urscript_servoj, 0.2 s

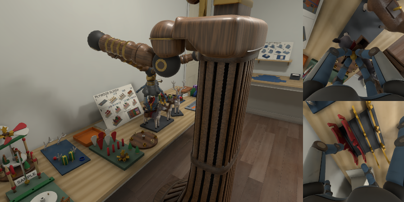R joints 64 84 -107 99 76 -68 -77, 693 -414 115, 13 1 -99, -43 90 -5, 86, tips 0 -53 179, 146 0 157, 0 52 179, -146 0 157. L joints 9 105 -117 126 86 -60 -162, 419 -67 177, 0 0 -100, -11 -99 0, 23, tips 0 22 179, 21 1 178, 0 -21 178, -21 1 178. Torso joints 382. Base. Camera -367 931 711, 58 -74 -35, -79 -61 -2
servoj([1.1135, 1.4625, -1.8724, 1.7252, 1.3271, -1.1789, -1.3402]) # right
rq_move(143) # right
set_thumb([0.000, -0.053, 0.179]) # right
set_index([0.146, 0.000, 0.157]) # right
set_middle([0.000, 0.052, 0.179]) # right
set_ring([-0.146, 0.000, 0.157]) # right
servoj([0.1635, 1.8240, -2.0474, 2.1940, 1.5000, -1.0425, -2.8320]) # left
rq_move(225) # left
set_thumb([0.000, 0.022, 0.179]) # left
set_index([0.021, 0.001, 0.178]) # left
set_middle([0.000, -0.021, 0.178]) # left
set_ring([-0.021, 0.001, 0.178]) # left
set_torso([0.382])
set_base([0.000, 0.000, 0.0000])

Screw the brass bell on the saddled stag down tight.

rq_move(142) # right
set_middle([0.000, 0.053, 0.179]) # right
servoj([0.1632, 1.8239, -2.0477, 2.1939, 1.4997, -1.0420, -2.8303]) # left
rq_move(218) # left
set_thumb([0.000, 0.025, 0.180]) # left
set_index([0.023, 0.001, 0.178]) # left
set_middle([0.000, -0.023, 0.178]) # left
set_ring([-0.023, 0.001, 0.178]) # left
set_base([0.000, 0.000, -0.0004])
